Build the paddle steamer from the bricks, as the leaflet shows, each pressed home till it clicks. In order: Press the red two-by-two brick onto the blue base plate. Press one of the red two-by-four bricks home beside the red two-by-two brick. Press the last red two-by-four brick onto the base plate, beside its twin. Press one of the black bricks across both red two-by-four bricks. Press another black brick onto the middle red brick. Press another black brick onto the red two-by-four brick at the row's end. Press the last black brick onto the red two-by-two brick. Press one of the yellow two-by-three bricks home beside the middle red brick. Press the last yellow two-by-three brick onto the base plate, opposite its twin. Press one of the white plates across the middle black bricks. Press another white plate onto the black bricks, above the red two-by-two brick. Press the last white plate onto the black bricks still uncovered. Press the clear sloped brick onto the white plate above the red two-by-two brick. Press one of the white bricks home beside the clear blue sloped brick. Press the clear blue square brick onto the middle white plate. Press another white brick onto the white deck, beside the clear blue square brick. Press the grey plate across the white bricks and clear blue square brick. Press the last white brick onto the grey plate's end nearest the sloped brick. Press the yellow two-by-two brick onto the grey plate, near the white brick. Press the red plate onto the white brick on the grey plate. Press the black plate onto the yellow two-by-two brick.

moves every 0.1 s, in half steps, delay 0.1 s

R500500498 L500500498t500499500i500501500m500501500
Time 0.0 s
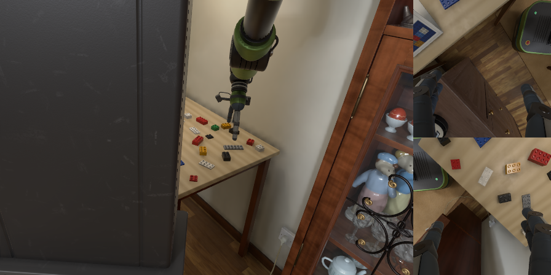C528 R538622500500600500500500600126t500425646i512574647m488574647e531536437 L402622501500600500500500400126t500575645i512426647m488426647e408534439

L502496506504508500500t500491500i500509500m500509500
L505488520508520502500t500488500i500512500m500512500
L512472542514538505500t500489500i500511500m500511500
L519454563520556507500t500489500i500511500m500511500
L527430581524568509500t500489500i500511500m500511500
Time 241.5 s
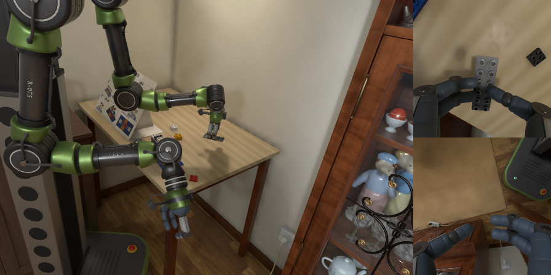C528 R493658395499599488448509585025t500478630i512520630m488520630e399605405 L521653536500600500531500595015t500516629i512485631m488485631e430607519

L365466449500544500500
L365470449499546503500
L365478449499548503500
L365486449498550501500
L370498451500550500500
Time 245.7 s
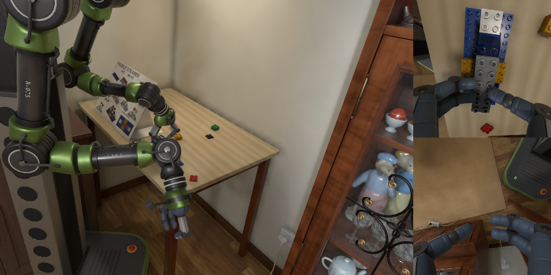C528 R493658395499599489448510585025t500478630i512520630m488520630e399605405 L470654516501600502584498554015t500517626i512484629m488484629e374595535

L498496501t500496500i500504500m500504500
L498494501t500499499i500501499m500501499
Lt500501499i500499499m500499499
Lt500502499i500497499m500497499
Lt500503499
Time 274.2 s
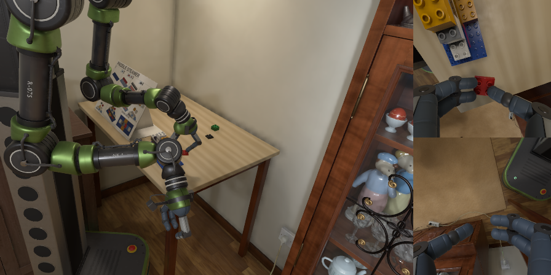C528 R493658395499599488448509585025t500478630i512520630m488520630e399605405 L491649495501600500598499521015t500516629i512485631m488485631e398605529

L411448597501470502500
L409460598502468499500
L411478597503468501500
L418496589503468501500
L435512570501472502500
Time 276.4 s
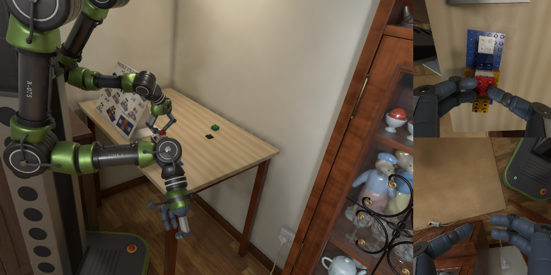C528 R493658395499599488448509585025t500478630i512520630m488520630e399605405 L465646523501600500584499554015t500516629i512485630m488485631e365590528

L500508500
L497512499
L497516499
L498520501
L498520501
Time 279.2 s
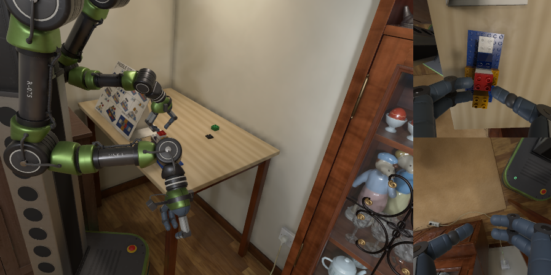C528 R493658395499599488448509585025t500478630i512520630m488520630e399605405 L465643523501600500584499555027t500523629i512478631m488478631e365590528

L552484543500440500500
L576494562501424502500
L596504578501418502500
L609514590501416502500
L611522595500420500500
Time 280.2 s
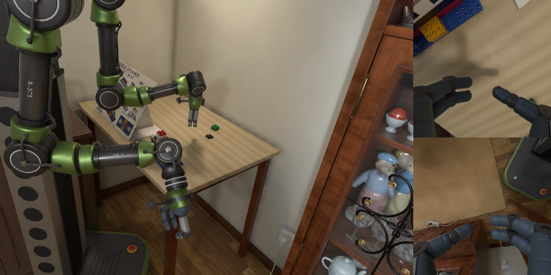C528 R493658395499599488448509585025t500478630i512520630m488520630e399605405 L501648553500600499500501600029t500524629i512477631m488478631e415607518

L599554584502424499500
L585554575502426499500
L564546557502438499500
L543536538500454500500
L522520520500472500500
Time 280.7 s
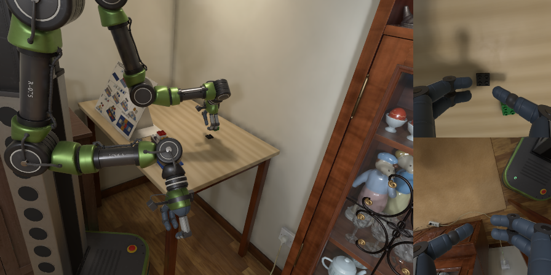C528 R493658395499599488448509585025t500478630i512520630m488520630e399605405 L519658568500600500453500588029t500524629i512477631m488478631e443604526

hold
L501502502
hold
hold
hold
L498514496i500501500
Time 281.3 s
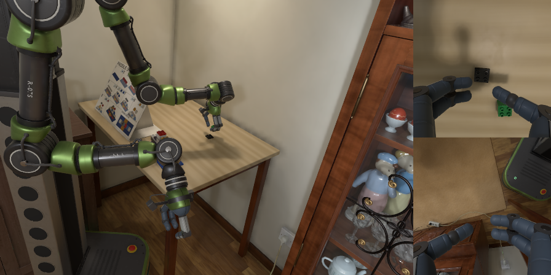C528 R493658395499599488448509585025t500478630i512520630m488520630e399605405 L521660570500600500445500584029t500524629i512477631m488478631e449602528

L499530494t500497499i500502499m500502499
L499542494t500497500i500503500m500503500
L500544496t500499500i500501500m500501500
L499538498t500497499i500503499m500503499
L497532499t500499500i500501500m500501500
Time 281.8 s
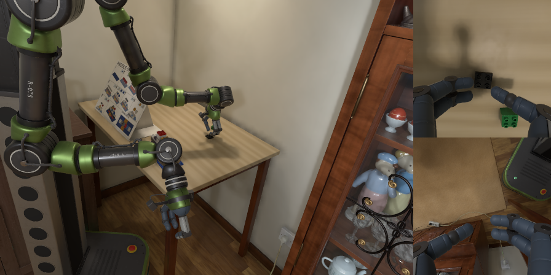C528 R493658395499599488448509585025t500478630i512520630m488520630e399605405 L521667569500600500445500584025t500522629i512479630m488479630e449602528

L497520499t500497499i500502499m500502499
L497512499t500500501i500500501m500500501
Lt500498500i500502500m500502500
Lt500500501i500500501m500500501
Lt500497499i500502499m500502499
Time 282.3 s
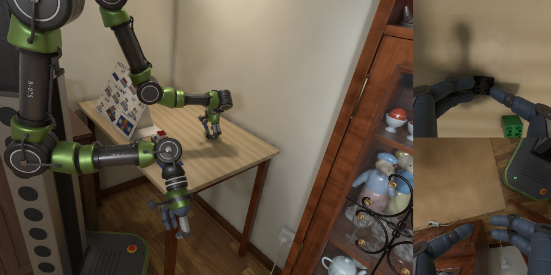C528 R493658395499599488448509585025t500478630i512520630m488520630e399605405 L521671569500600500445500584021t500519629i512482630m488481630e450602529

Lt500496500i500505500m500505500
hold
Lt500496501
Lt500500501i500499500m500499500
Lt500498499i500501499m500501499
Lt500496497i500503498m500503498
Lt500495497i500504498m500504498
hold
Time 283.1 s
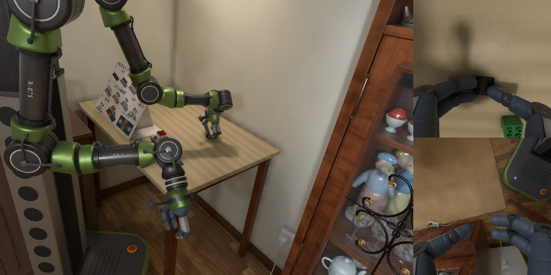C528 R493658395499599488448509585025t500478630i512520630m488520630e399605405 L521671569500600500445500584015t500516629i512484630m488484630e450602528

Li500505498m500505498
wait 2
L498494501
L498488501
L498474501
L496462497500502500500
L488456486500520500500
L475458470500540500500
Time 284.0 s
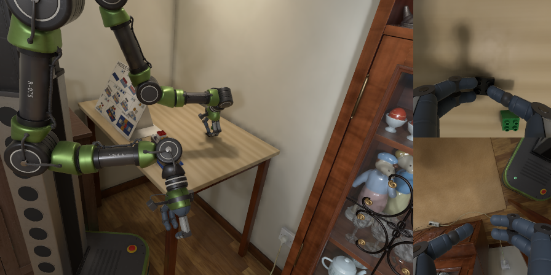C528 R493658395499599488448509585025t500478630i512520630m488520630e399605405 L521667569500600500446500584015t500516629i512485630m488484630e449602528

L452450444500562500500
L430440424500576500500
L414432405500580500500
L406430398500580500500
L403432393500576500500
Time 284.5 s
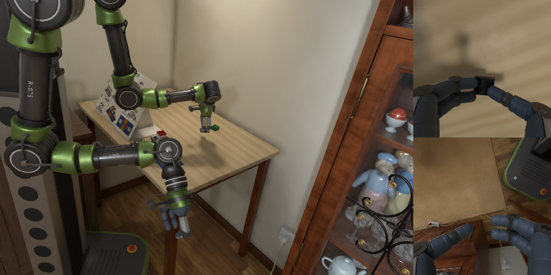C528 R493658395499599488448509585025t500478630i512520630m488520630e399605405 L510656556500600500487500599015t500516629i512485630m488484630e431607522

L402434391500574500500
L401440390500572500500
L400446388500572500500
L397454387498576501500
L397464387498580501500
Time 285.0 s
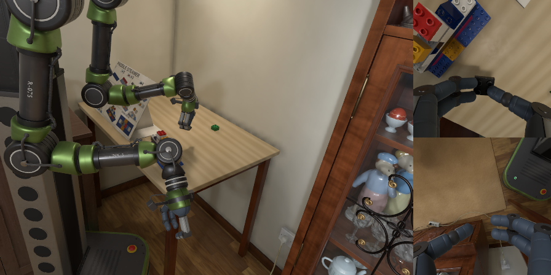C528 R493658395499599488448509585025t500478630i512520630m488520630e399605405 L491643534500600501538499592015t500516629i512485630m488484630e402606518

L403482393498582501500
L414500405498578501500
L434512426498566501500
L455518449498550501500
L474516473498530501500
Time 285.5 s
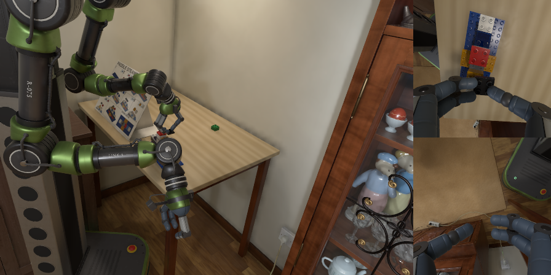C528 R493658395499599488448509585025t500478630i512520630m488520630e399605405 L473641515500600502579499561015t500516629i512485630m488484630e380598532

hold
hold
L499502498497502499500
L499500498
hold
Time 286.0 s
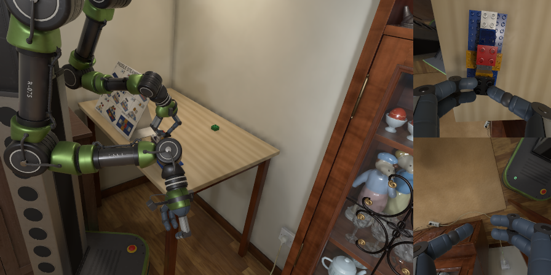C528 R493658395499599488448509585025t500478630i512520630m488520630e399605405 L471643513500600501585499553015t500516629i512485630m488484630e377596536

hold
L500506500500498500500
L500512500
L500516500502496499500
L500514500
L500510500
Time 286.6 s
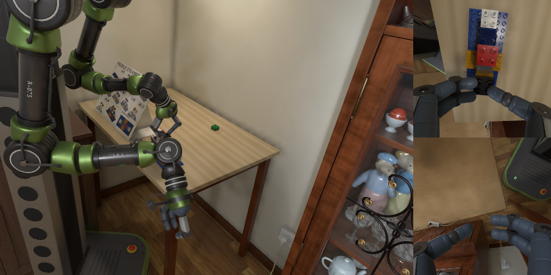C528 R493658395499599488448509585025t500478630i512520630m488520630e399605405 L471644513500600501584499554015t500516629i512485630m488484630e377596536

L500508500500500500500
hold
hold
hold
L497504499
L497508499
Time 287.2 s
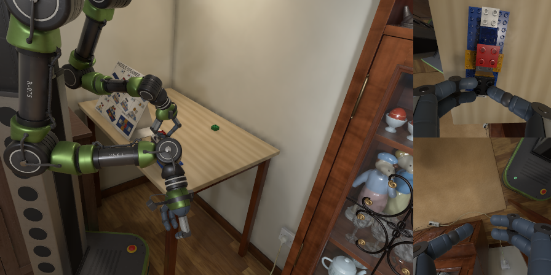C528 R493658395499599488448509585025t500478630i512520630m488520630e399605405 L472646513501600501584499554015t500516629i512485630m488484630e377596536

L497512499
L498516501
L498518501
L498520501
L497520499
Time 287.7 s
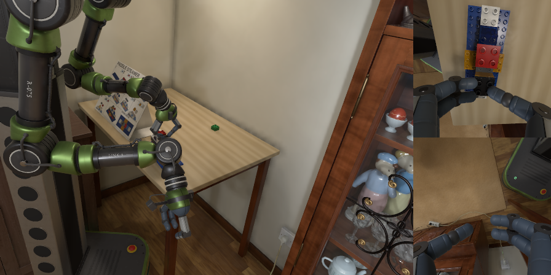C528 R493658395499599488448509585025t500478630i512520630m488520630e399605405 L472647513501600501584499554015t500516629i512485630m488484630e377596536

hold
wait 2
L498512501
L498506501
L498500501
L500496500t500496499i500503499m500503499
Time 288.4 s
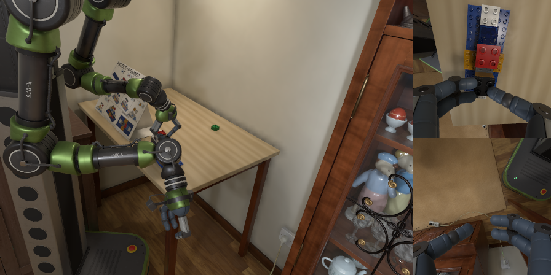C528 R493658395499599488448509585025t500478630i512520630m488520630e399605405 L472647513501600501584498554015t500516628i512485630m488484630e377596536

Lt500499499i500501499m500501499
L499496498t500501500i500499500m500499500
Lt500503500i500498500m500498500
Lt500504500i500496500m500496500
Li500496500m500496500
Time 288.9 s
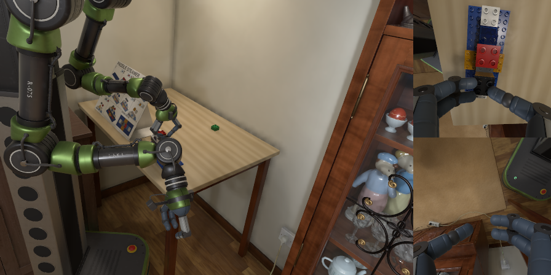C528 R493658395499599488448509585025t500478630i512520630m488520630e399605405 L472647513501600501584499554016t500517628i512484630m488484630e377596536

Lt500503500
Lt500502501i500498500m500498500
L498500501
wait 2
L500494500
L500488500
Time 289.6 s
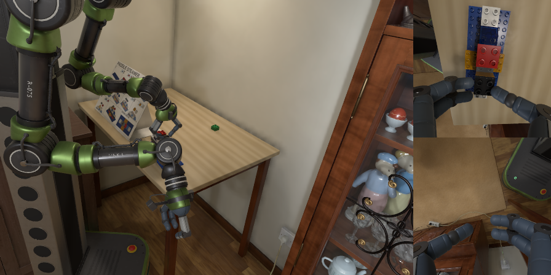C528 R493658395499599488448509585025t500478630i512520630m488520630e399605405 L471647513501600501584499554025t500522629i512480630m488479630e377596536

L500474500
L499462498t500505500i500495500m500495500
L494452489500492500500t500513502i500487502m500487502
L490448476500486500500t500516508i500485507m500485507
L484446461500478500500t500513508
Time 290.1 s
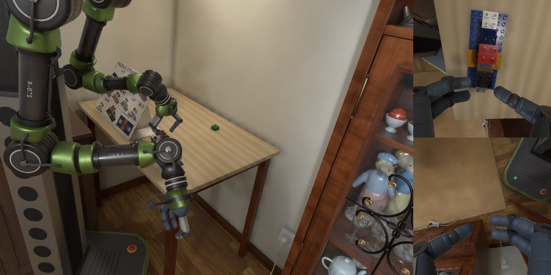C528 R493658395499599488448509585025t500478630i512520630m488520630e399605405 L471640512501600501583499556039t500529630i512473631m488473632e378596536

L479444452500476500500i500492506m500492506
L480456454500478500500
L485472463501480502500
L490486476
hold
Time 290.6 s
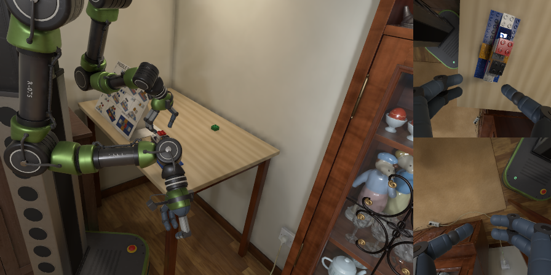C528 R493658395499599488448509585025t500478630i512520630m488520630e399605405 L468632504501600501574499567060t500539638i512462638m488462639e388599542

hold
hold
hold
hold
hold
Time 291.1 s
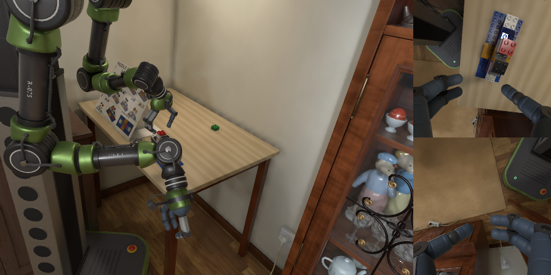C528 R493658395499599488448509585025t500478630i512520630m488520630e399605405 L467631503500600501573499569060t500539638i512462638m488462639e390600541

hold
hold
hold
hold
hold
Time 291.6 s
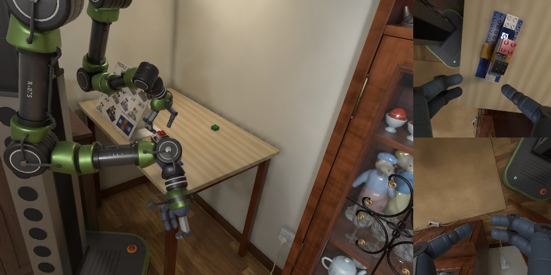C528 R493658395499599488448509585025t500478630i512520630m488520630e399605405 L467631503500600501573499569060t500539638i512462638m488462639e390600541

done
